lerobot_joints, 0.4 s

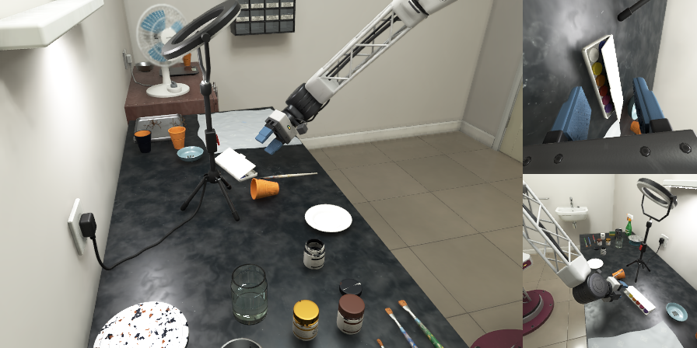R joints 7 29 25 81 81 47 -34, 1038 13 86, 47 67 -57, 33 47 82, 50. Camera 659 1019 587, 32 -81 -49, -93 -36 -2
{"j1.pos": 7.0, "j2.pos": 29.5, "j3.pos": 25.4, "j4.pos": 81.5, "j5.pos": 80.7, "j6.pos": 47.2, "j7.pos": -33.7, "grip.pos": 54}

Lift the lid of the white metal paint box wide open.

{"j1.pos": 7.0, "j2.pos": 30.6, "j3.pos": 25.9, "j4.pos": 80.5, "j5.pos": 82.6, "j6.pos": 48.0, "j7.pos": -35.3, "grip.pos": 11}
